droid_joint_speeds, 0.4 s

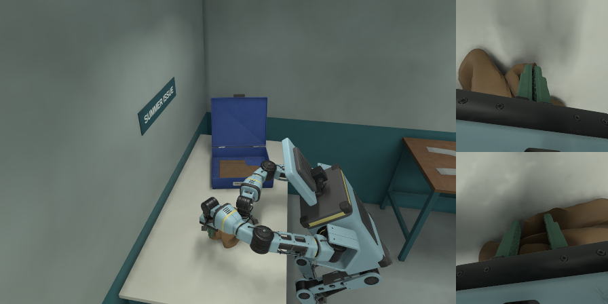R joints 137 0 -95 76 -79 87 -80, 523 70 16, 0 0 -100, 41 91 0, 39. L joints 137 14 -97 49 -80 93 102, 687 156 48, 1 1 -100, 92 -38 0, 3. Torso joints 243. Base. Camera 426 1208 1292, 13 -82 -55, -99 -16 1

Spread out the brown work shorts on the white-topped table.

[-0.01, 0.00, -0.01, -0.01, 0.00, 0.00, 0.00, 0.69, 0.00, 0.00, 0.00, -0.01, 0.00, 0.00, 0.00, 0.99, 0.000, 0.000, 0.000, 0.000]
